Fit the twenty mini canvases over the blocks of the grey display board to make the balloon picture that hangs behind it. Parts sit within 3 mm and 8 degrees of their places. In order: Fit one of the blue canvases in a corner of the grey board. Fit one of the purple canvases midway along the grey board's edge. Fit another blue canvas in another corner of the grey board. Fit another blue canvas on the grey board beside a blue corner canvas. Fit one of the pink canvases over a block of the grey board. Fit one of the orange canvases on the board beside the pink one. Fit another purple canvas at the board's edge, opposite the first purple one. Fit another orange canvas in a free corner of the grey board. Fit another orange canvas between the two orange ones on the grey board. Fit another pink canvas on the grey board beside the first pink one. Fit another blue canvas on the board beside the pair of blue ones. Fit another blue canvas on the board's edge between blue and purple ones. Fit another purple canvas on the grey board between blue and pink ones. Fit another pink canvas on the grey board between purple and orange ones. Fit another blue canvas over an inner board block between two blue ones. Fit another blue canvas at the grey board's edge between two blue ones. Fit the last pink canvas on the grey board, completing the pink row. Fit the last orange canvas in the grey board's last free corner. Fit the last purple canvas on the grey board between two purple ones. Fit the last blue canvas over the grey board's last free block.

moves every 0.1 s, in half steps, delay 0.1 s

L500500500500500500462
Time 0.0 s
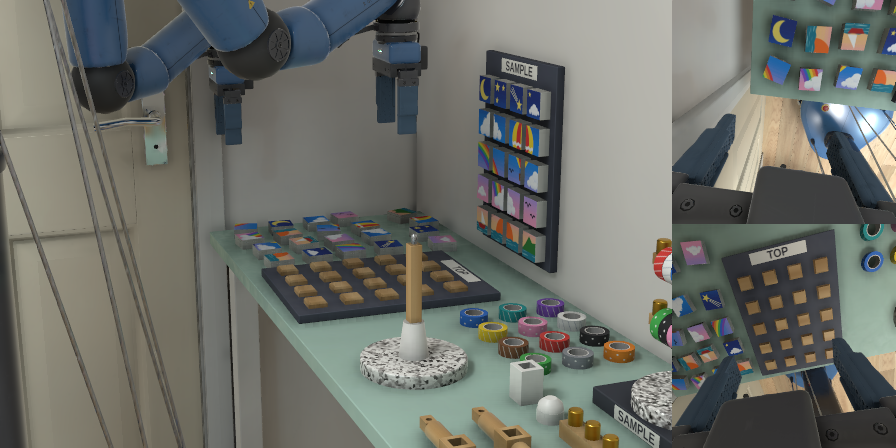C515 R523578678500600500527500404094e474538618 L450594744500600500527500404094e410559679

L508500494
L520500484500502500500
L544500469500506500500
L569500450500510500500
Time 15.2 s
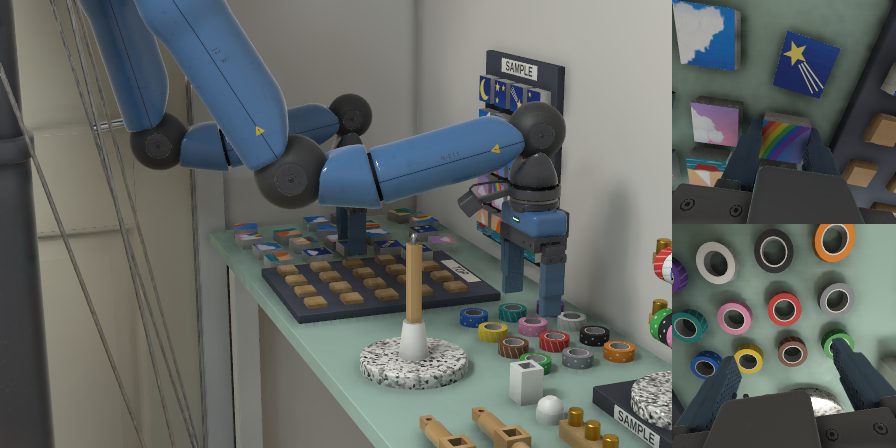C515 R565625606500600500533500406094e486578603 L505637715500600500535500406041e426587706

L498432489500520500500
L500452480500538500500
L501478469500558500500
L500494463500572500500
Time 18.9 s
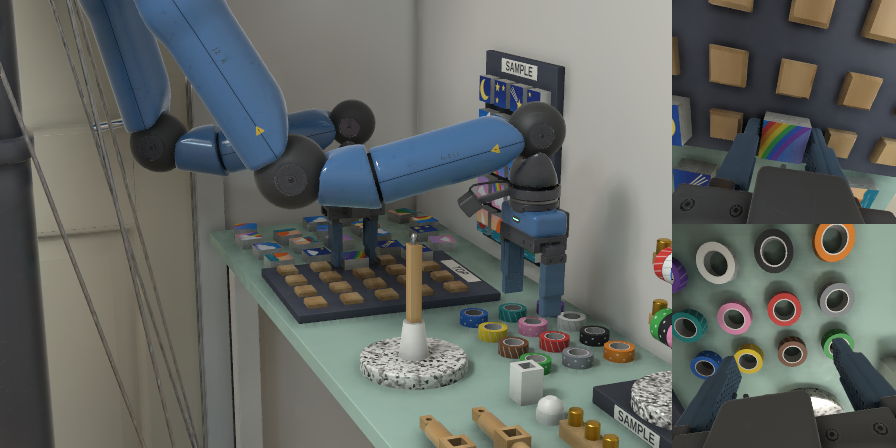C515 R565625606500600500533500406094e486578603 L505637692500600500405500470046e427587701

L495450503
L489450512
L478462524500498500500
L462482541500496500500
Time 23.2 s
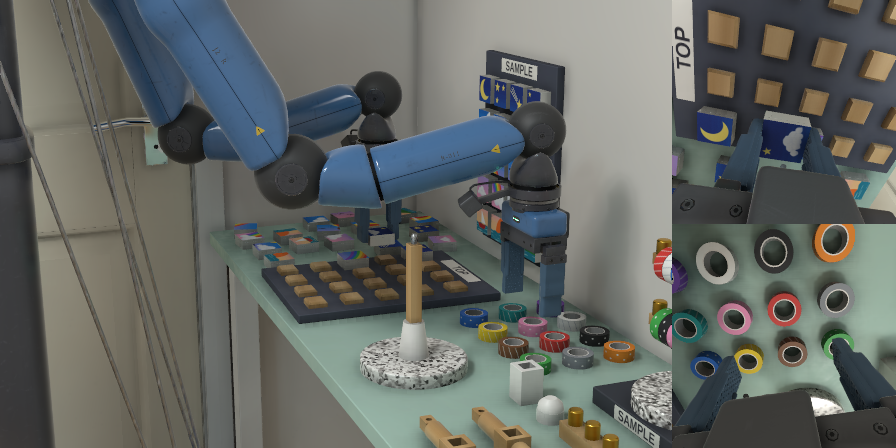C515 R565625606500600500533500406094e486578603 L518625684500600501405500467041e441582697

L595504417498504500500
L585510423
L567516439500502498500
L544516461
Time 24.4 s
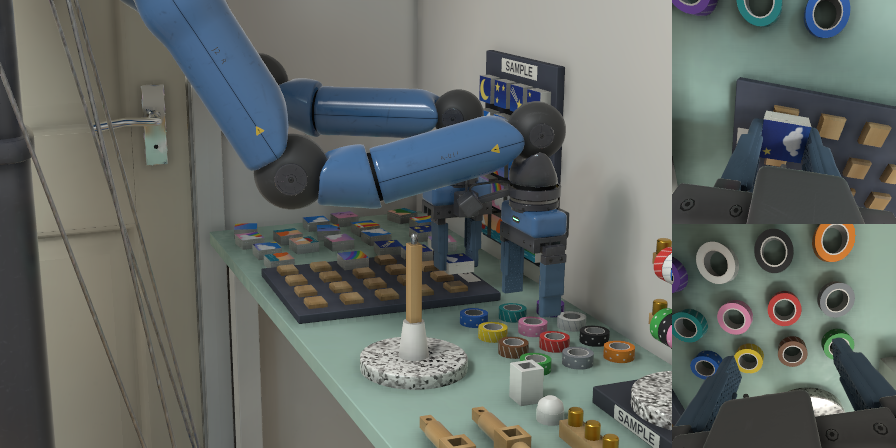C515 R565625606500600500533500406094e486578603 L545629660500600500405500470041e469561684

L498524500
L500520500
L500516500
L500514500
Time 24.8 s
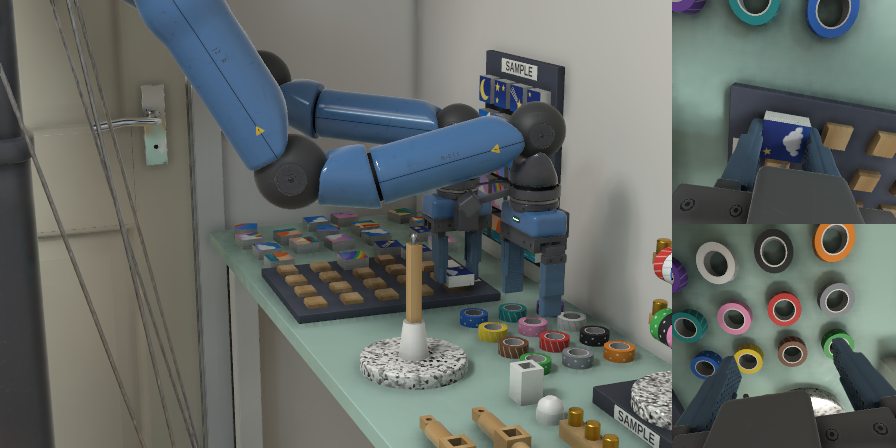C515 R565625606500600500533500406094e486578603 L545634660500600500404500470041e470560683

L500514500
L500510500
hold
hold
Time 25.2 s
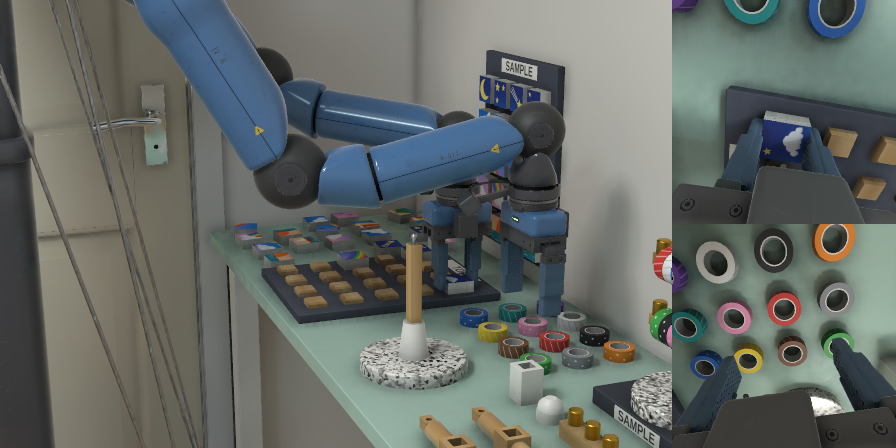C515 R565625606500600500533500406094e486578603 L545637660500600500404500470041e471559683

L500500500
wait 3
L500500500500500500510
L500500500500500500505
hold
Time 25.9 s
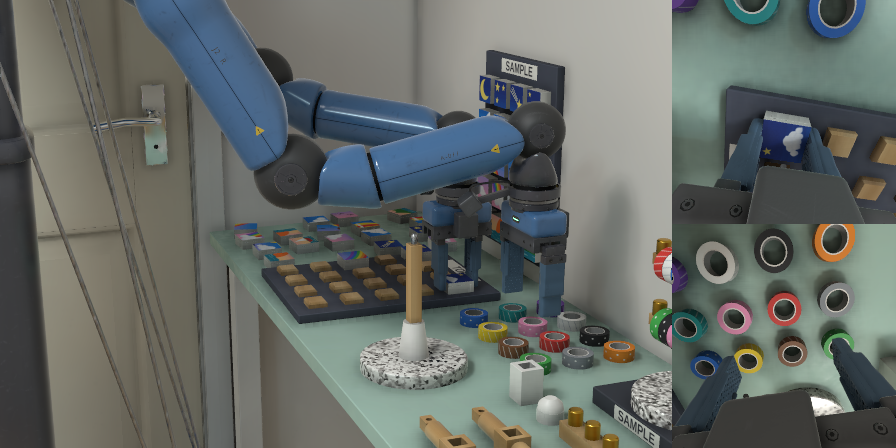C515 R565625606500600500533500406094e486578603 L545637660500600500404500470041e471559683

hold
hold
hold
L500490500
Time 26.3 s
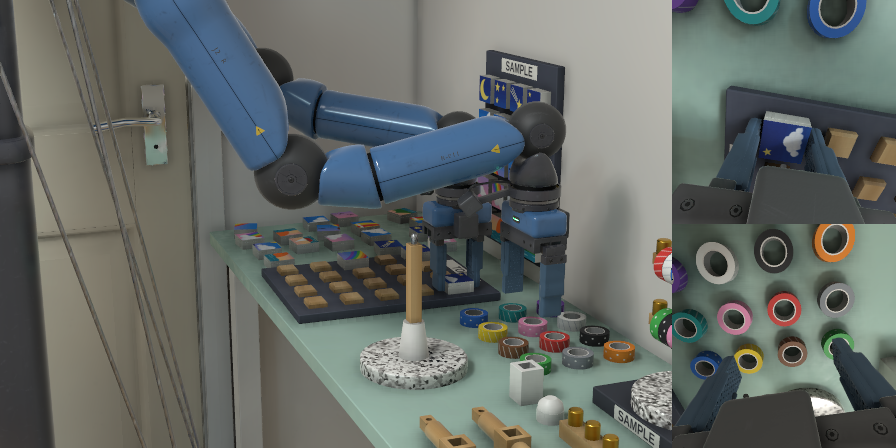C515 R565625606500600500533500406094e486578603 L545637660500600500404500470046e471559683

L500468500
L499452506
L494452517
L486462536
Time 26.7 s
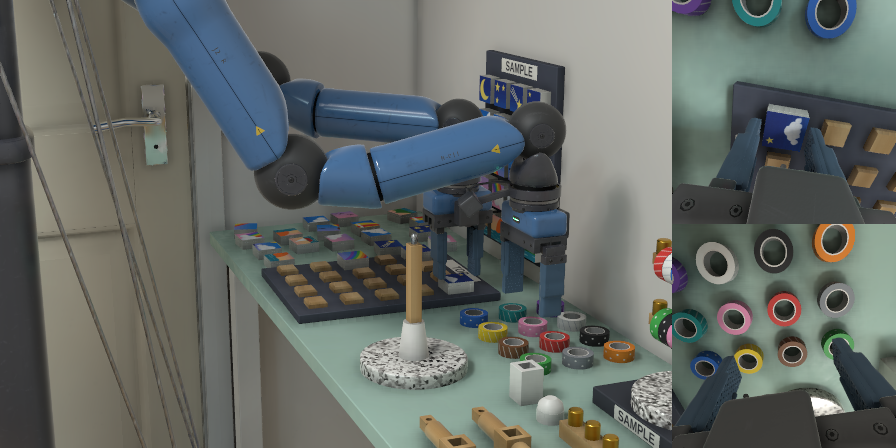C515 R565625606500600500533500406094e486578603 L545631661500600500404500470046e469561684

L474480562500502500500
L467494583
L462502598500502500500
L460502606
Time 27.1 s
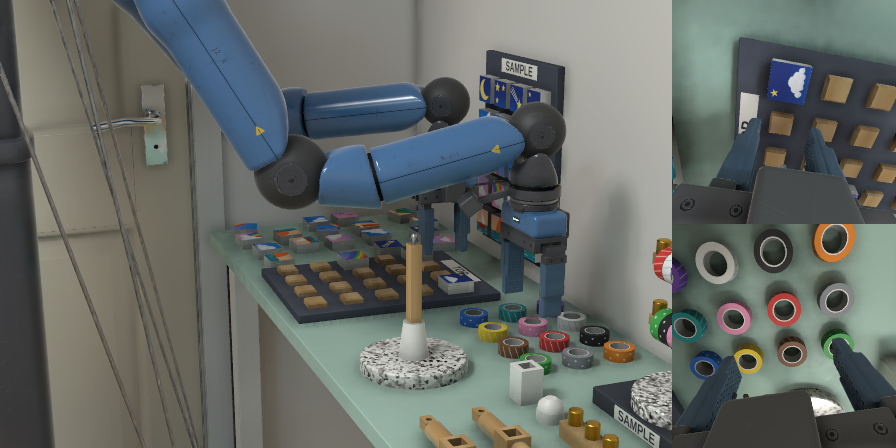C515 R565625606500600500533500406094e486578603 L540625673501600500404501471046e462569691

L458500605500502502500
L458500605502504502500
L460500606502504500500
L461504602
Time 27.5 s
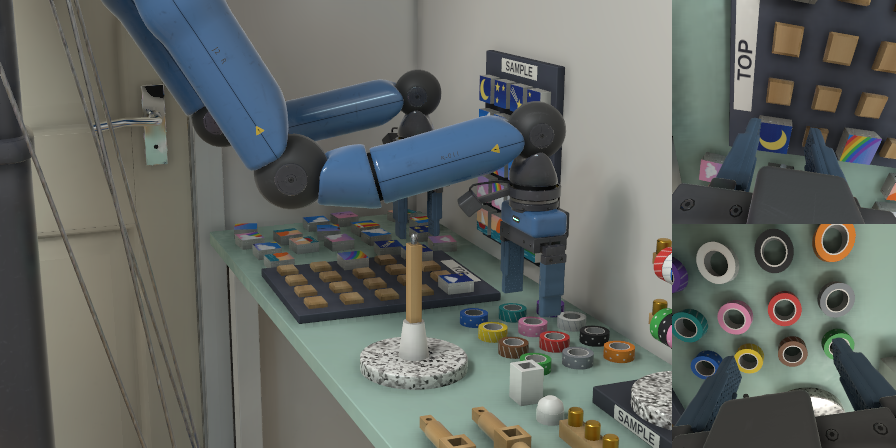C515 R565625606500600500533500406094e486578603 L531626696500600500404500473046e452577701

L463510592500502500500
L468516577
L480518553
L490514528
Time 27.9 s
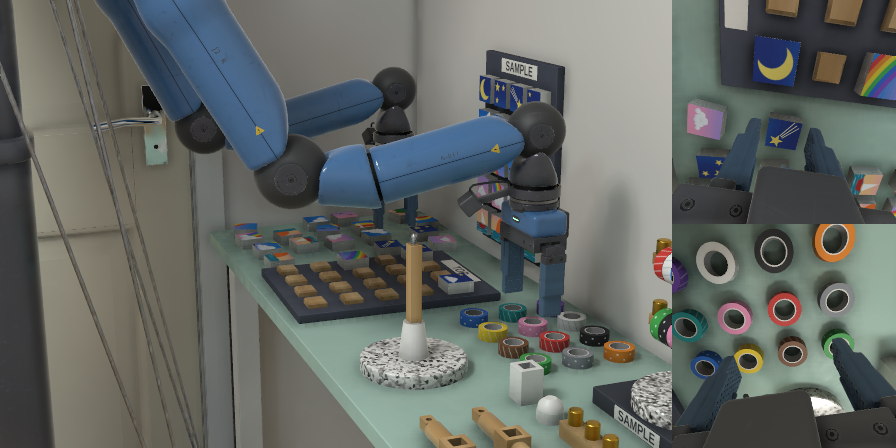C515 R565625606500600500533500406094e486578603 L523628716500600499403500475046e444581708

L495508511
hold
hold
hold
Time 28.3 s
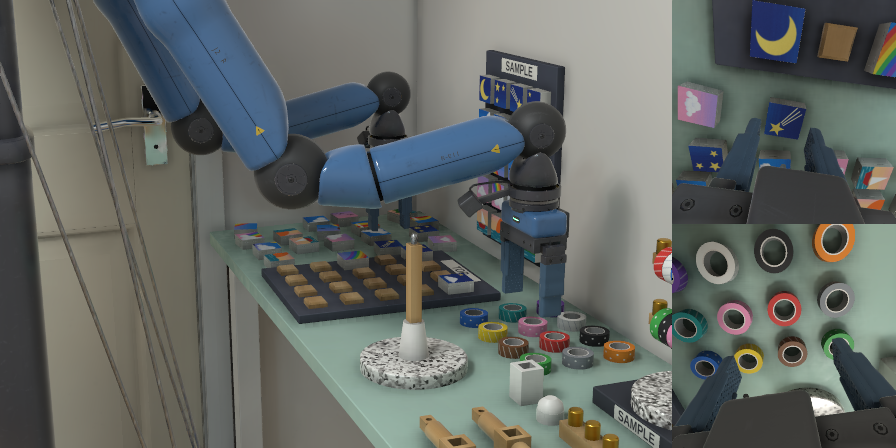C515 R565625606500600500533500406094e486578603 L521630720500600500403500475046e443581709

L498516500500502500510
L498534500
L498540500
L500536500
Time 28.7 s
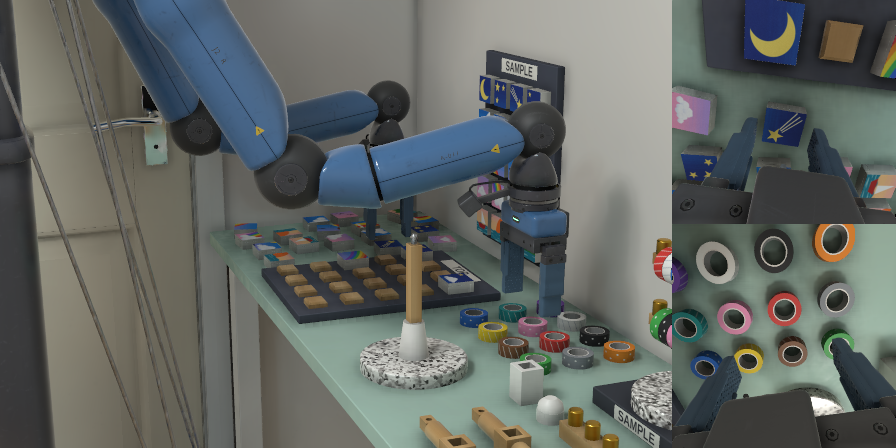C515 R565625606500600500533500406094e486578603 L521635720500600500403500476056e442582709

L500528500
L500518500
L498508500
hold
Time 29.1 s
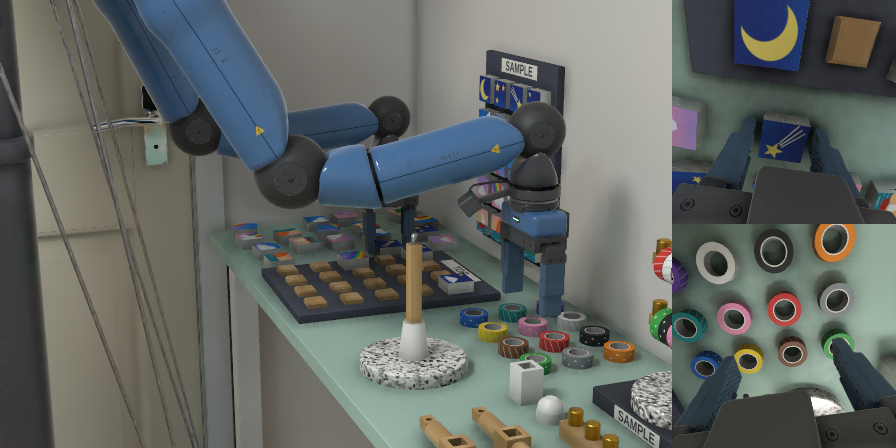C515 R565625606500600500533500406094e486578603 L521640720500600500403500476056e442582709

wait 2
L500500500500500500460
L500500500500500500460
L500498500500500500460
hold
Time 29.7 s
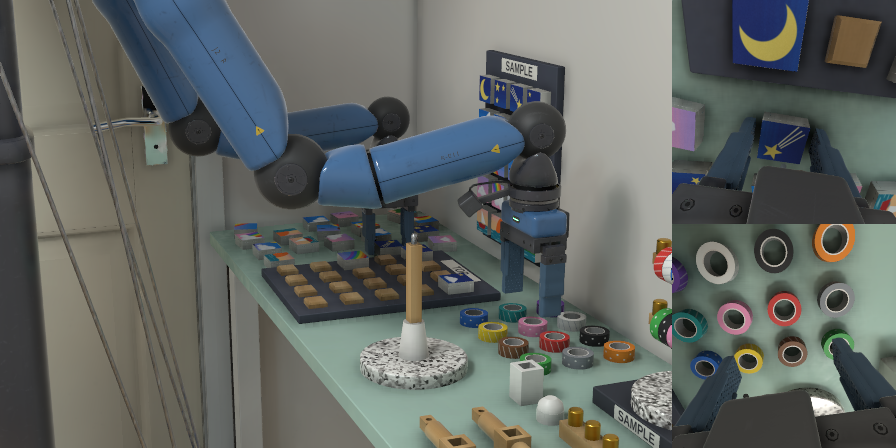C515 R565625606500600500533500406094e486578603 L521640720500600500403500476051e442582709

L500500500500500500460
L500500500500500500490
L500496500500500500490
L500476500500500500490
L500454498500498500500
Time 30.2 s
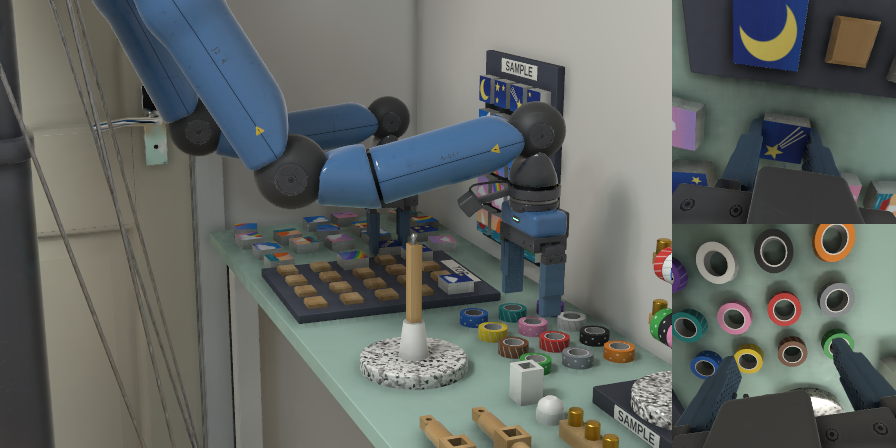C515 R565625606500600500533500406094e486578603 L521640720500600500403500476041e442582709

L501436494500490500500
L505432489500478500500
L509452477500458502500
L513478468500436502500
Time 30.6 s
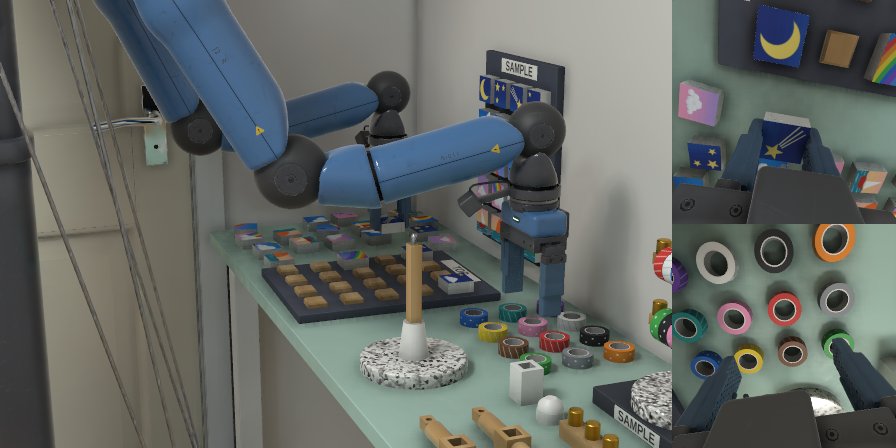C515 R565625606500600500533500406094e486578603 L522627719501600500405501468041e443581708

L517494459500420500500
L518498455500412500500
L517500453500408500500
L519500453500408500500
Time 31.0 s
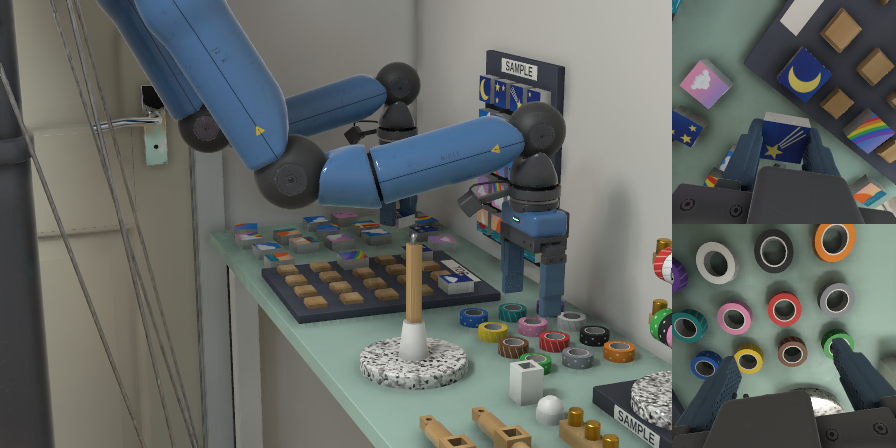C515 R565625606500600500533500406094e486578603 L525625710500600500438500422041e447580706

L519500453498408500500
L518500455498406500500
L519500453500406500500
L519498453500408500500
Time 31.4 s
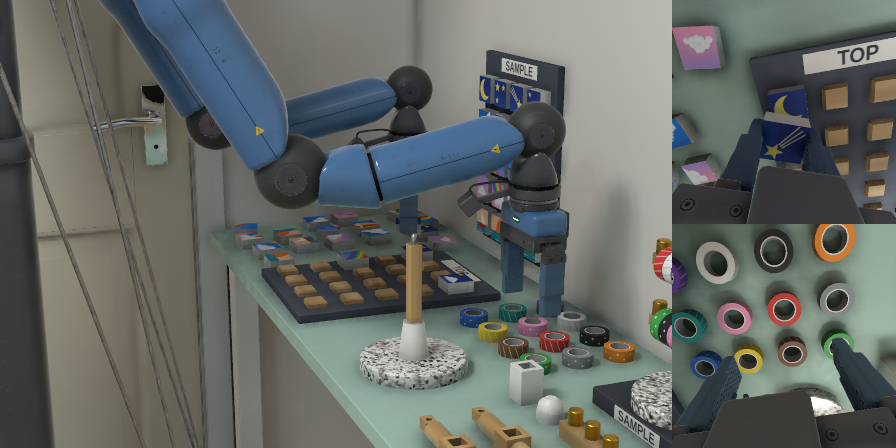C515 R565625606500600500533500406094e486578603 L529625700500600500503500400041e450578702

L519498453500408500500
L521498453500408498500
L518500455500406498500
L518500455498406500500
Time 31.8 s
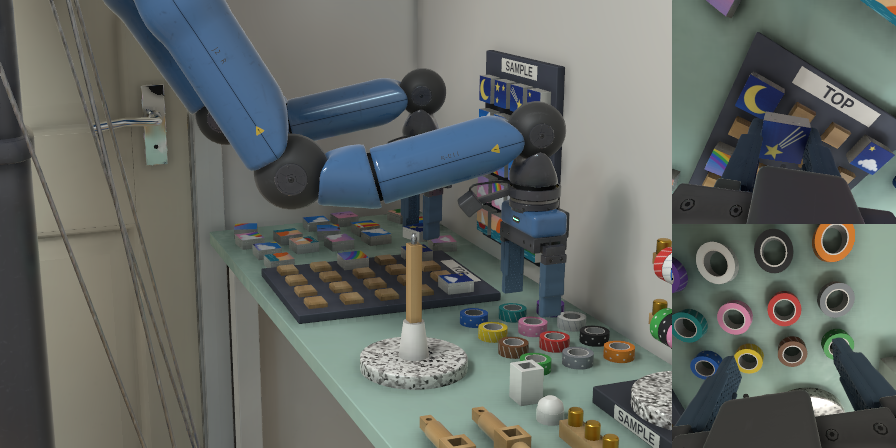C515 R565625606500600500533500406094e486578603 L534625690500600500567500426041e455575698

L519500453498406500500
L519498453500408500500
L518506457500416500500
L516514465500426500500
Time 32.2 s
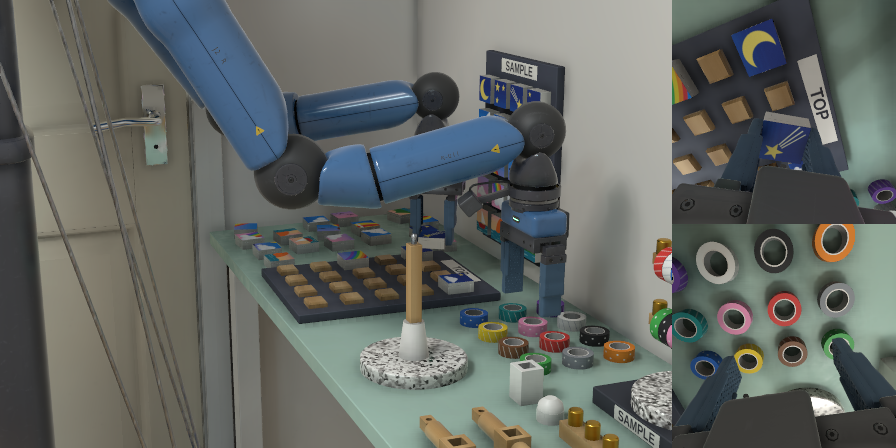C515 R565625606500600500533500406094e486578603 L538625679500600500599500487041e460571694

L510516474500446498500
L505514485500468498500
L502508492498486500500
hold
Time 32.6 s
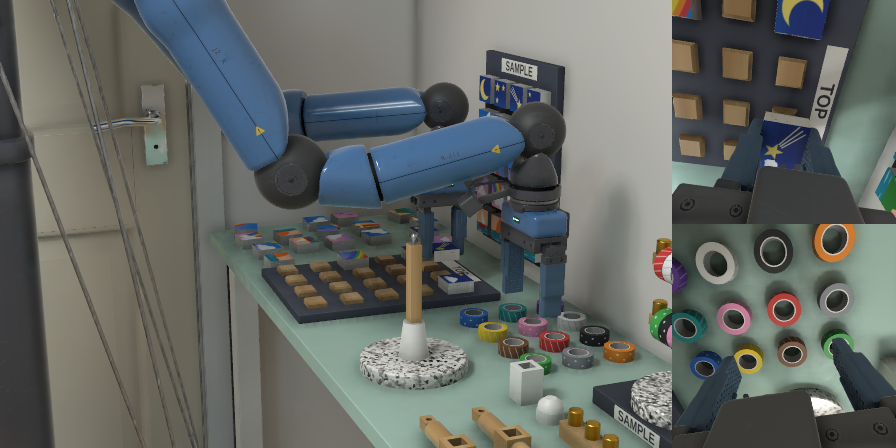C515 R565625606500600500533500406094e486578603 L541628674500600500596500528041e463568691

hold
L500512502
L500524502
L498526502
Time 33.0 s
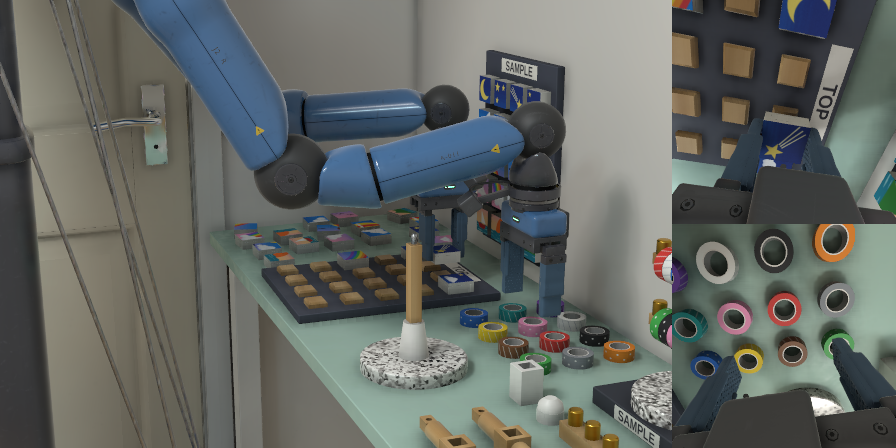C515 R565625606500600500533500406094e486578603 L541630673500600500595500530041e463568691

L500522500
L498518500
L500514500500498498500
L498512500
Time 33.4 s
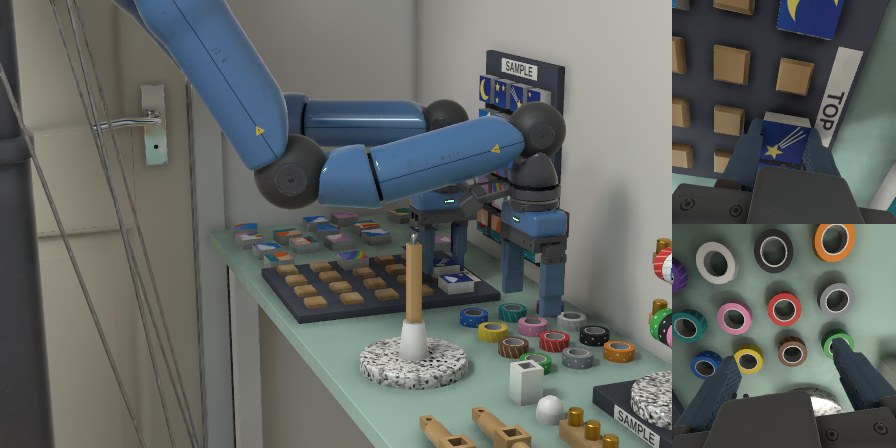C515 R565625606500600500533500406094e486578603 L541635673500600500595500530041e463568691

L500510500
hold
hold
L500502500500500500510
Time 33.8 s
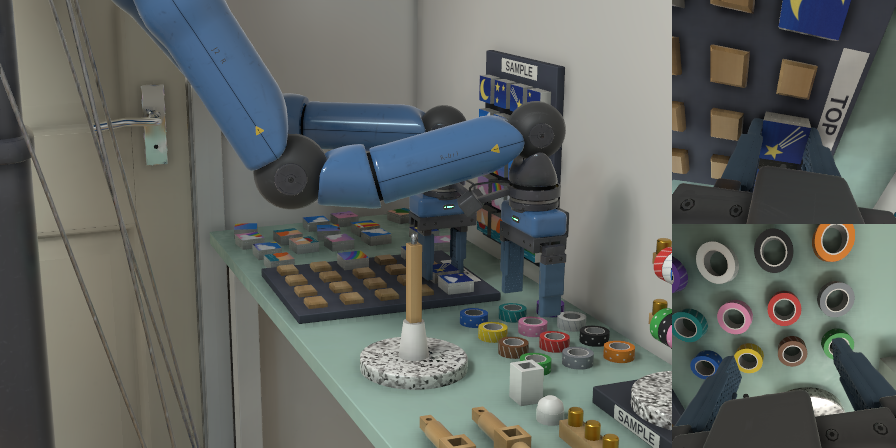C515 R565625606500600500533500406094e486578603 L541637673500600500595500531041e463568691

L500502500500500500505
hold
hold
hold
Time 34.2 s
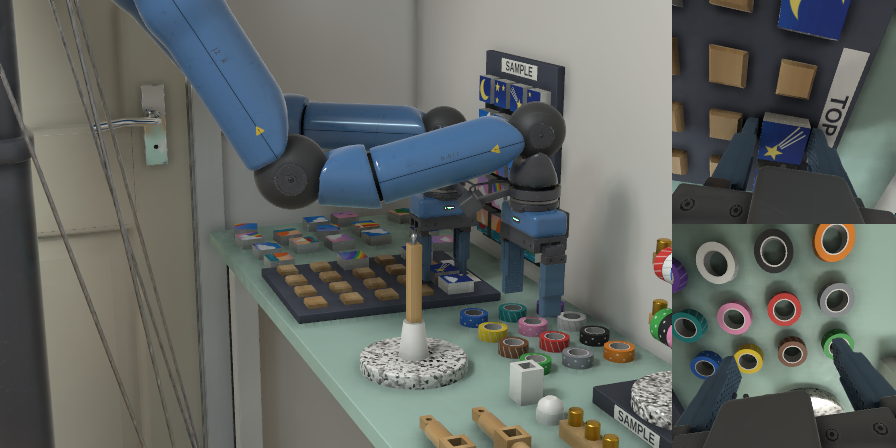C515 R565625606500600500533500406094e486578603 L541637673500600500595500531051e463568691

hold
L500494502
L500474502
L498452502
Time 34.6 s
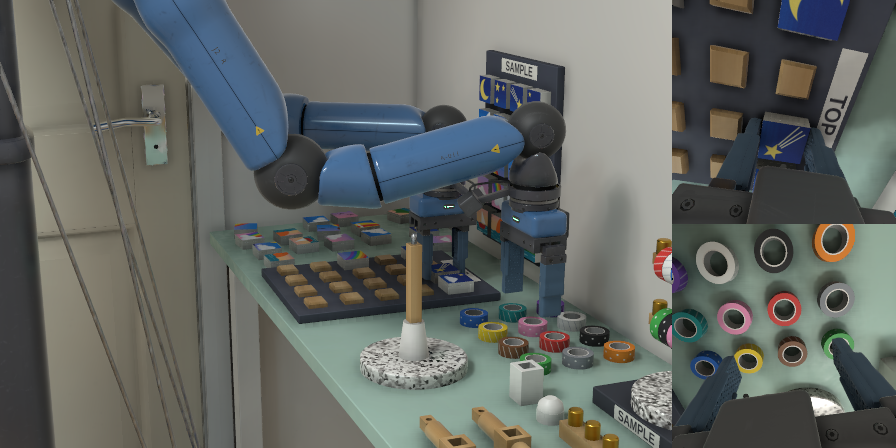C515 R565625606500600500533500406094e486578603 L541636674500600500595500531046e463568691

L490448510
L480456526
L464476551500498500500
L448492574
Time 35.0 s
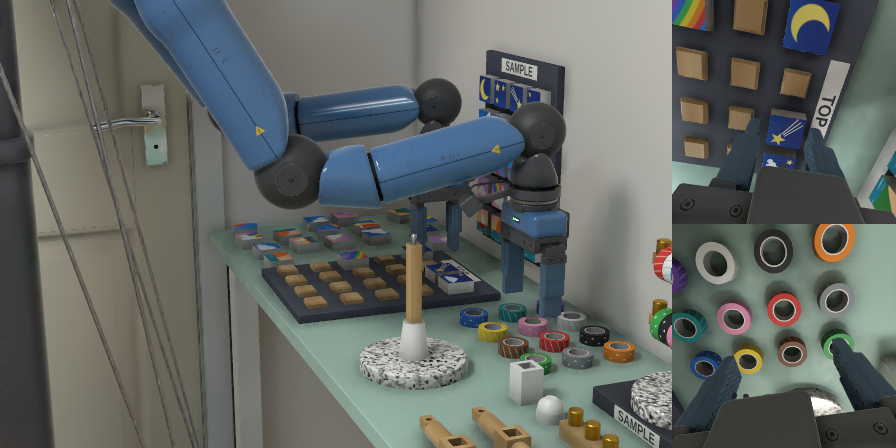C515 R565625606500600500533500406094e486578603 L538626678501600500595499531046e460571692

L434502592500496502500
L429502599
L426500600502496500500
L426500600502494500500
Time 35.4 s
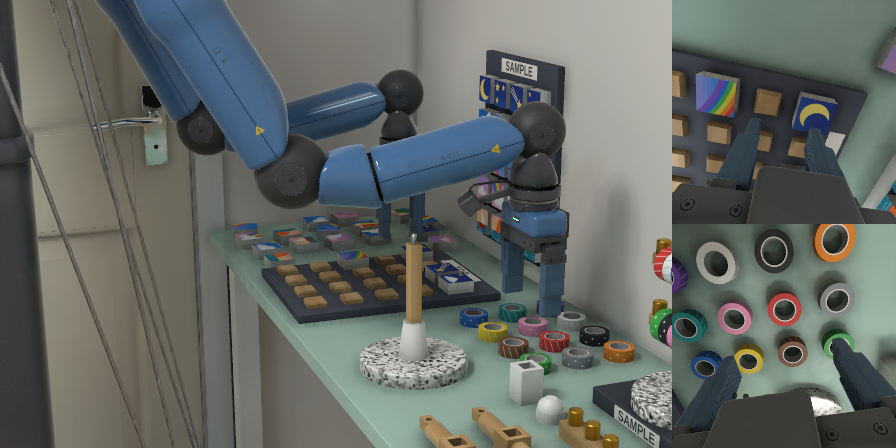C515 R565625607500600500533500406094e486578603 L523626697500600499594500533046e446580701

L426500600
L429502599500496502500
L434510594502496502500
L445516582502496500500
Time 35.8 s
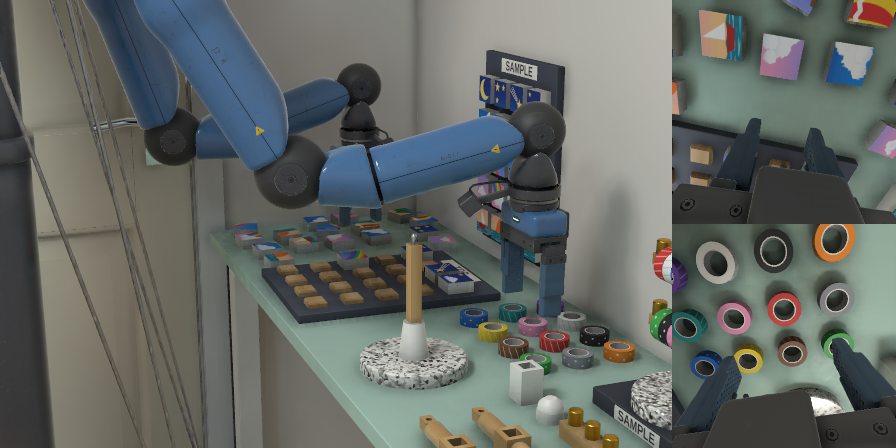C515 R565625606500600500533500406094e486578603 L507626719500600499593500537046e432585707

L460518559
L476518536
L488510516
hold
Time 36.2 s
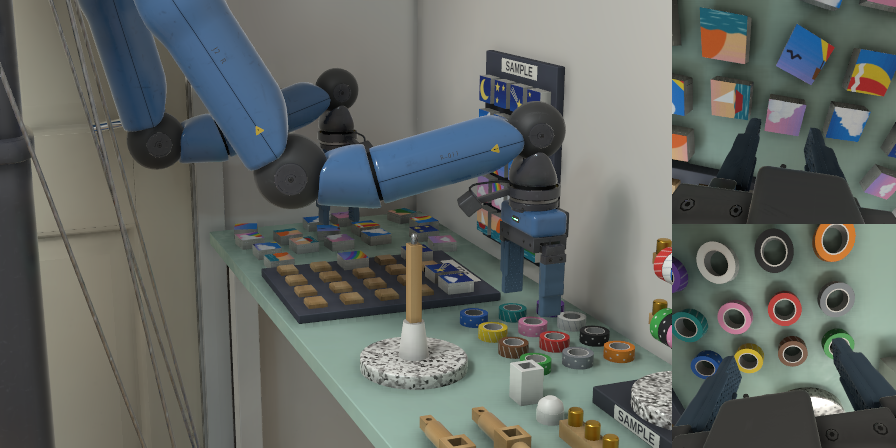C515 R565625606500600500533500406094e486578603 L499630730500600500593500538046e424587708

L500500500
hold
L500502500500500500506
L502516500500498500500
L504532501
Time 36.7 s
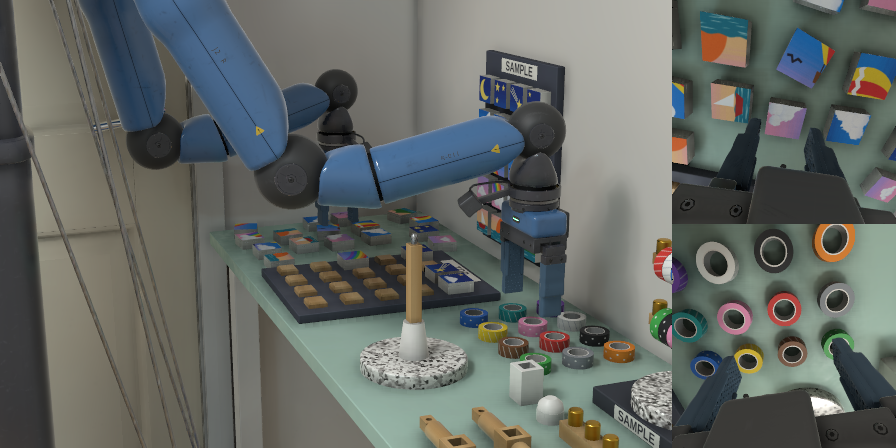C515 R565625606500600500533500406094e486578603 L499630730500600500593500538046e424587708

L502540500
L500538500
L500530500
L500518500
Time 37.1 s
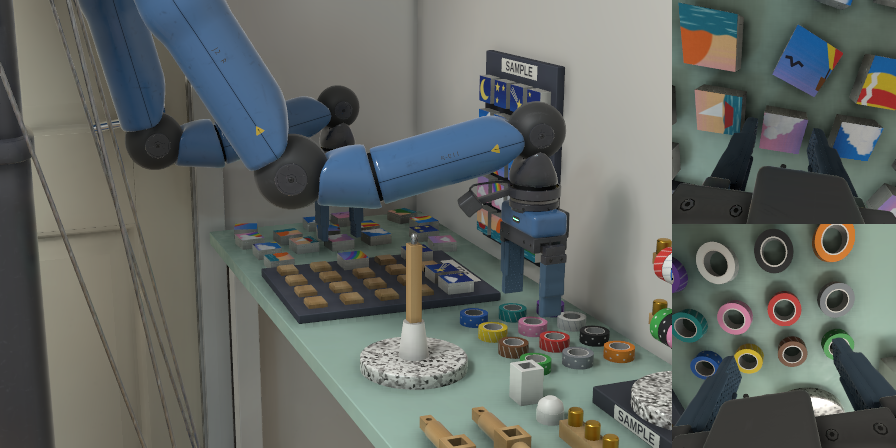C515 R565625606500600500533500406094e486578603 L499638730500600500592500539052e423587708

L500508500
hold
hold
L500498500500500500460
L500498500500500500460
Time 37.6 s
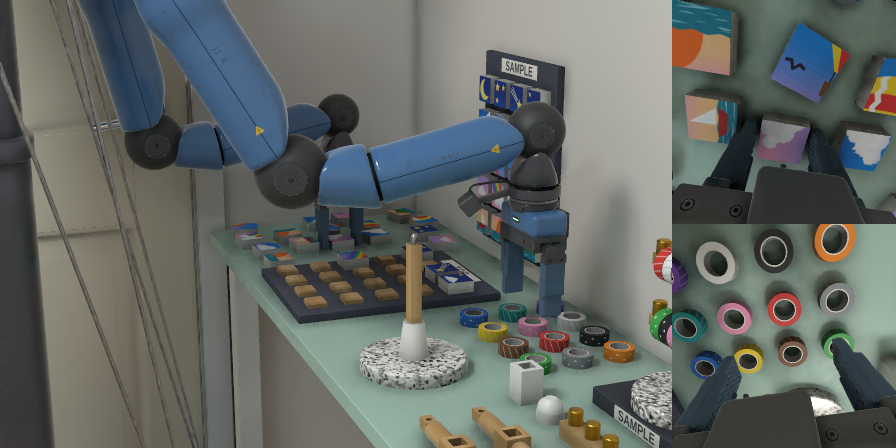C515 R565625606500600500533500406094e486578603 L500640730500600500592500539052e423587708

L500500500500500500460
hold
L500500500500500500490
L500500500500500500490
L500496500500500500490
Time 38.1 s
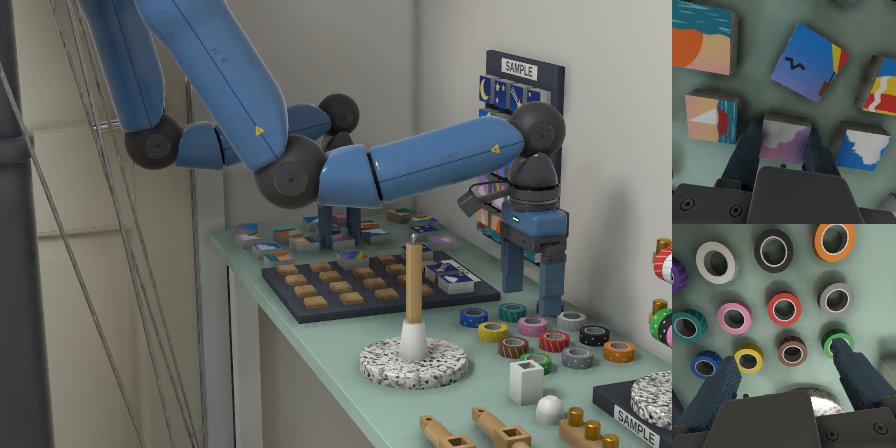C515 R565625606500600500533500406094e486578603 L500640730500600500592500539041e423587708

L500476500
L499454496
L499438485
L498432471
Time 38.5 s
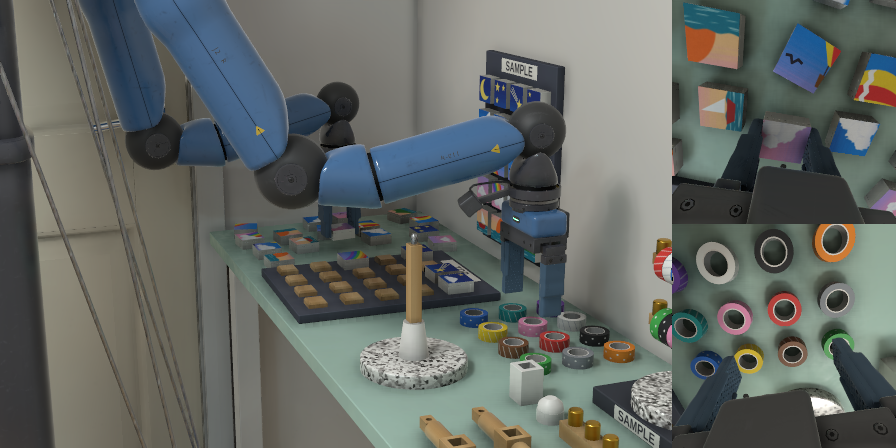C515 R565625606500600500533500406094e486578603 L500633730500600500592500539041e423587708

L501450443500502500500
L501478412500504500500
L500494391500504502500
L500498381498504500500
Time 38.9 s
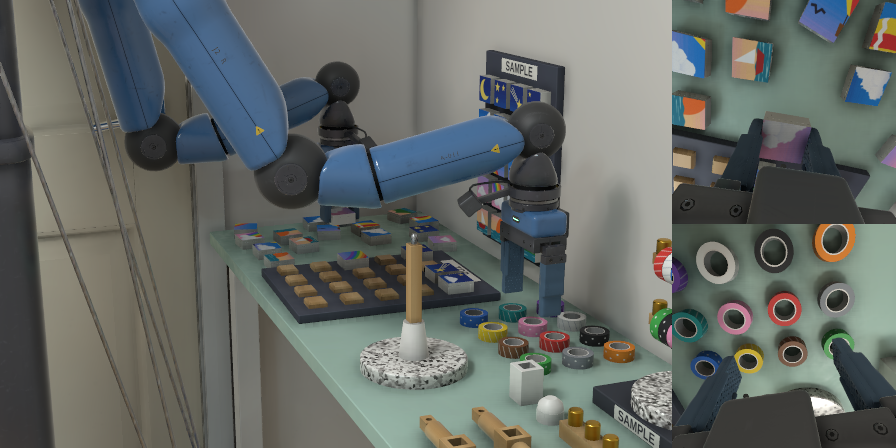C515 R565625606500600500533500406094e486578603 L500625715500600501593500537041e424587706

L499500375498504500500
L499500375498504500500
L501500375498506500500
L501502375
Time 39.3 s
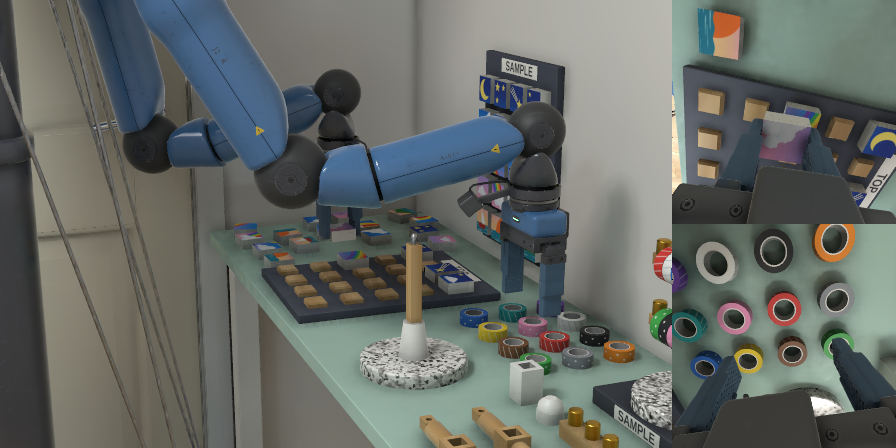C515 R565625606500600500533500406094e486578603 L500625688500600501594499534041e424587701

L501508385498504502500
L502516400498504500500
L502520429
L499518457500502500500
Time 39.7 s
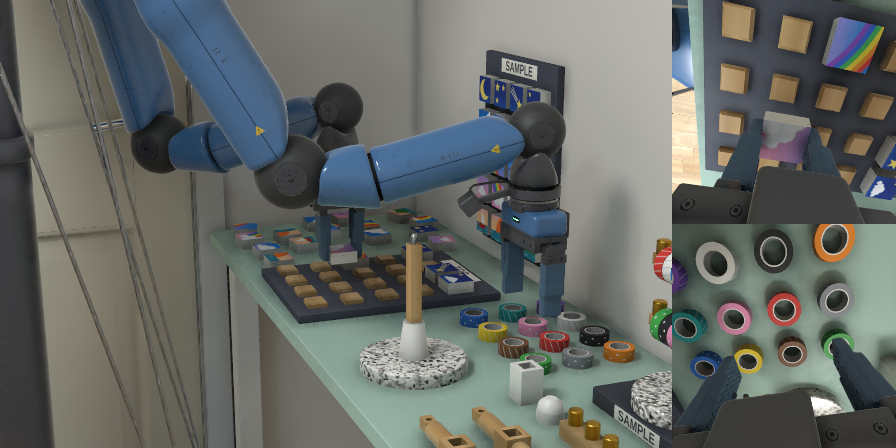C515 R565625606500600500533500406094e486578603 L501627664500600500595500531041e428586695

L500510480
hold
hold
hold
L500512502
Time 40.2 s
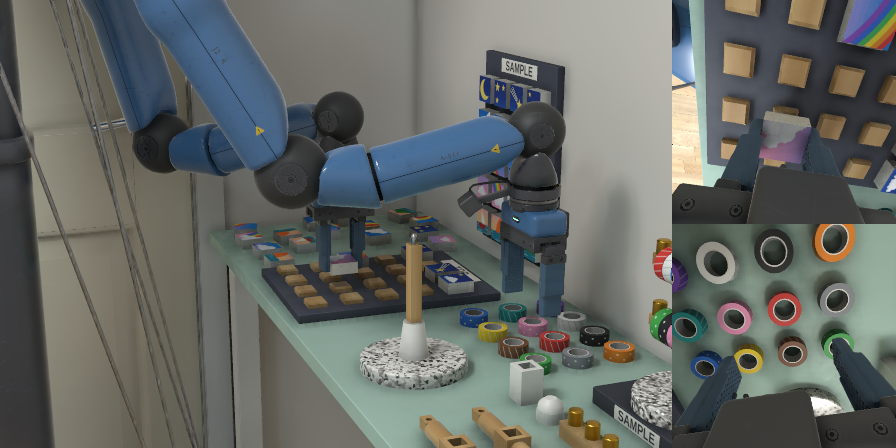C515 R565625606500600500533500406094e486578603 L501629660500600500595500530041e429585693

L500524502
L500526502
L500522502
L500518502
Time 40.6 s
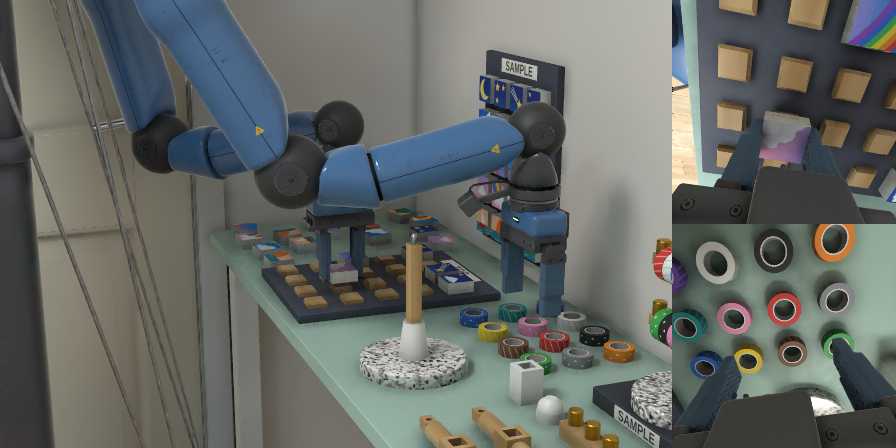C515 R565625606500600500533500406094e486578603 L501633661500600500595500530041e429586693

L500516500
L500512500
L500512500
L500506500
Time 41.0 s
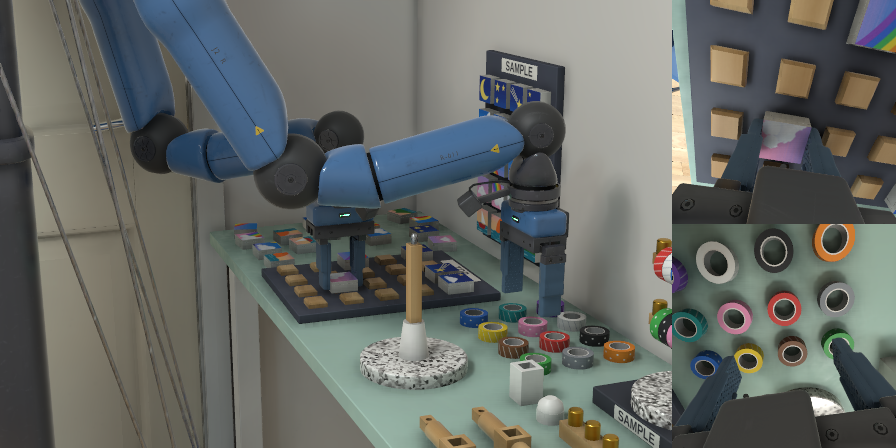C515 R565625606500600500533500406094e486578603 L501636661500600500595500530041e428586693

hold
L500504500500500500500
hold
L500500500
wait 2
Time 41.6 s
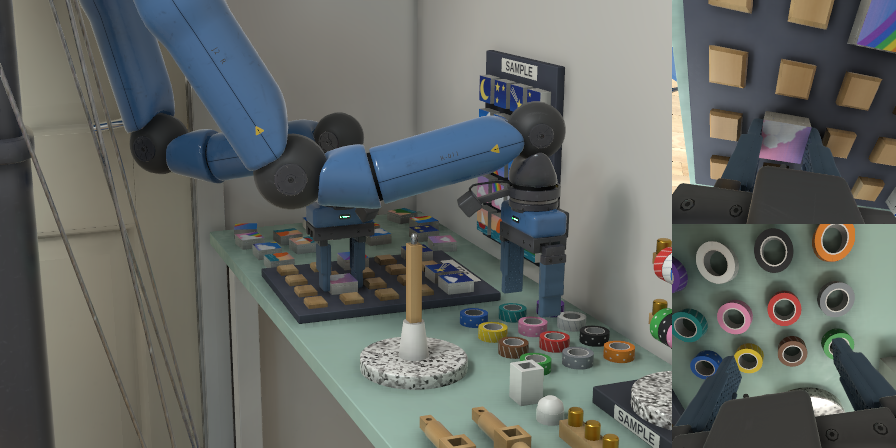C515 R565625606500600500533500406094e486578603 L501637661500600500595500530041e428586693

hold
L500500500500500500510
L500500500500500500505
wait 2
L500498500
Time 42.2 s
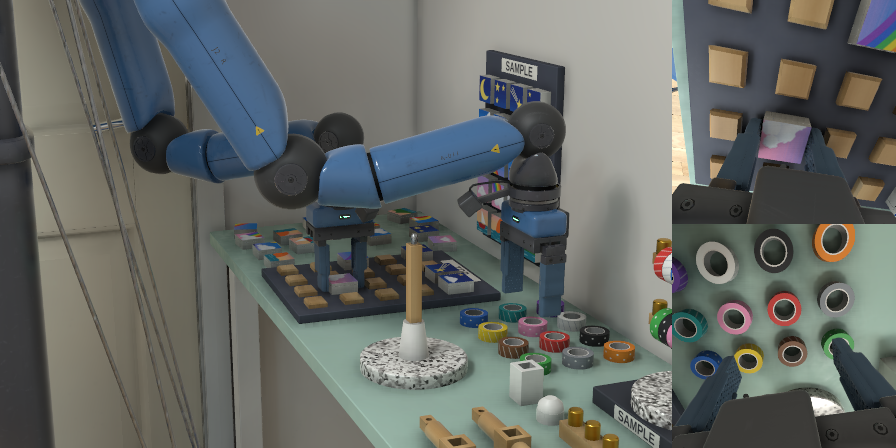C515 R565625606500600500533500406094e486578603 L501637661500600500595500530046e428586693

L500480500
L500456502
L493448511
L487454522
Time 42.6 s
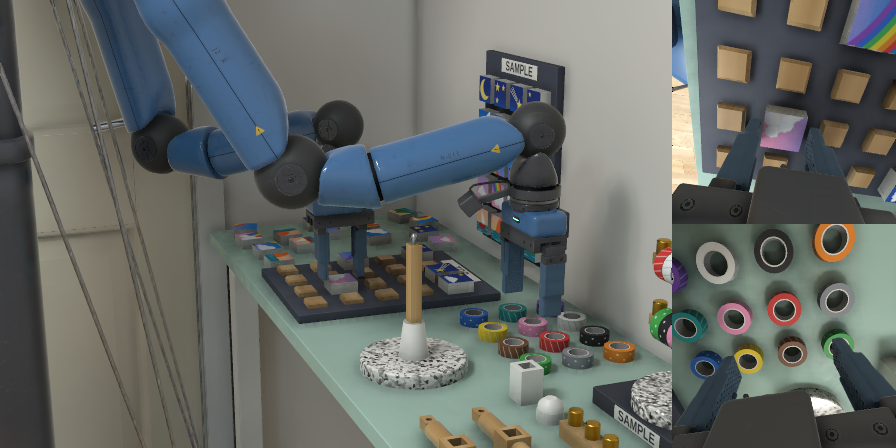C515 R565625606500600500533500406094e486578603 L501631661500600500595500530046e429586693

L472472541500498500500
L460490561
L450498577500496500500
L444500586
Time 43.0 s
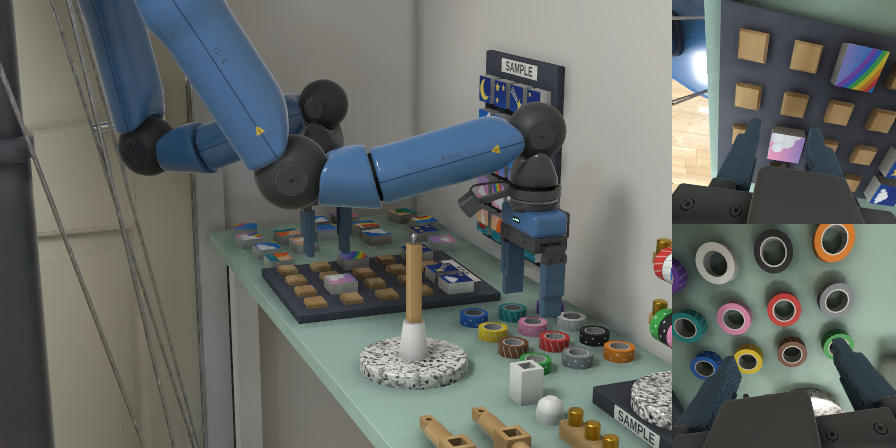C515 R565625606500600500533500406094e486578603 L494626672501600500595500531046e423587697

L443500590502496502500
L443502590
L446508584500498500500
L453514573500498500500
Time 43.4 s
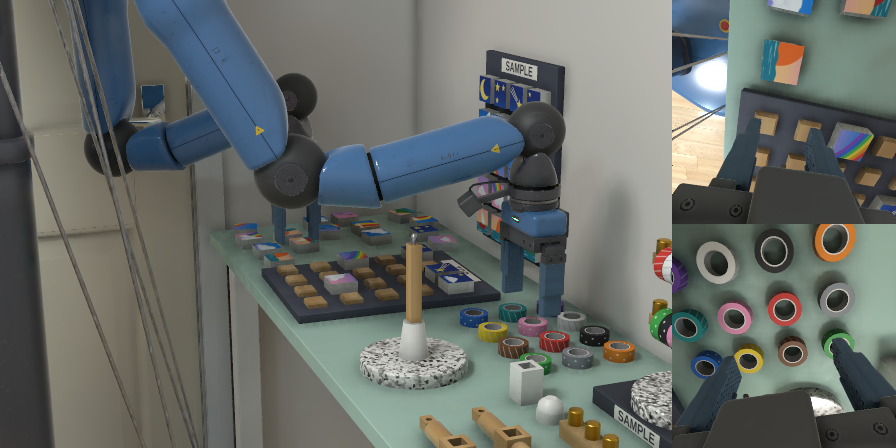C515 R565625606500600500533500406094e486578603 L481626691500600500594500534046e407589703

L465518556502498500500
L478518534
L490512516
L499504506
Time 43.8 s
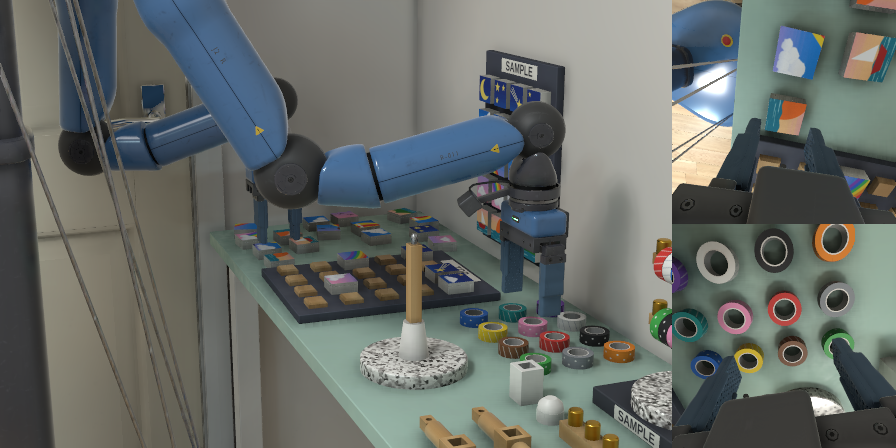C515 R565625606500600500533500406094e486578603 L474629701500600500594500535046e397589704

hold
hold
L500516500500498500510
L500534500
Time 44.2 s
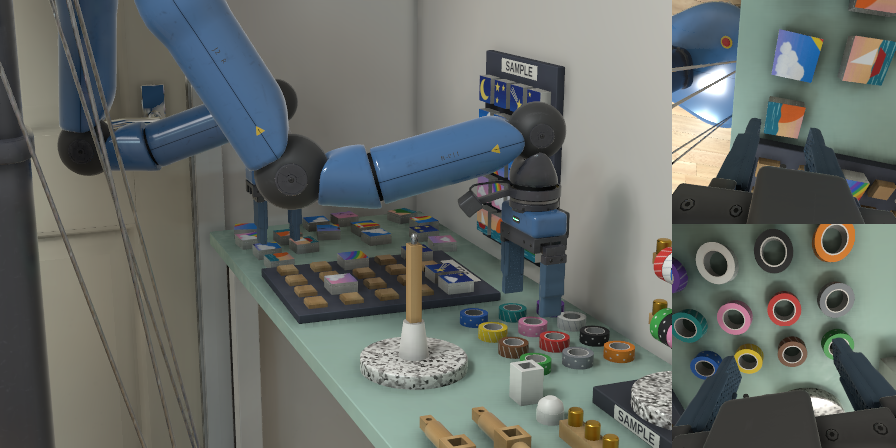C515 R565625606500600500533500406094e486578603 L474630702500600500594500535046e396589704

L500540500
L500538500
L500528500
L500518500
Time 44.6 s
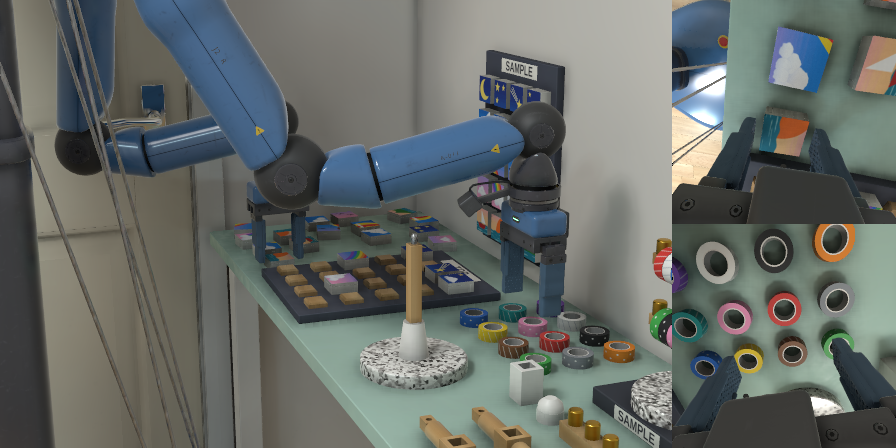C515 R565625606500600500533500406094e486578603 L474639702500600500594500535056e395588704

L500508500
hold
hold
L500500500500500500460
L500500500500500500460
